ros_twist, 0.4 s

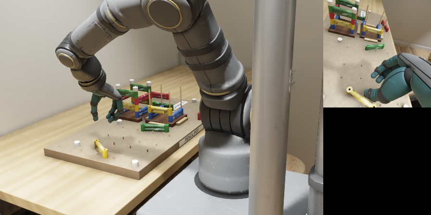R 414 -20 923, 38 -2 -93, -49 -86 -18, 23, tips 13 21 105, 18 57 105, 3 57 105. Base. Camera -195 656 1230, 51 -80 -31, -85 -52 -5

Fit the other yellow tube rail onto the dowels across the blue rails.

twist: {linear: {x: 0.000, y: 0.005, z: -0.004}, angular: {x: 0.00, y: 0.00, z: -0.02}}
gripper: {position: 0.023}
thumb: {thumb_x: 0.000, thumb_y: 0.000, thumb_z: 0.000}
index: {index_x: 0.000, index_y: 0.000, index_z: 0.000}
middle: {middle_x: 0.000, middle_y: 0.000, middle_z: 0.000}
cmd_vel: {linear: {x: 0.000, y: 0.000}, angular: {z: 0.000}}
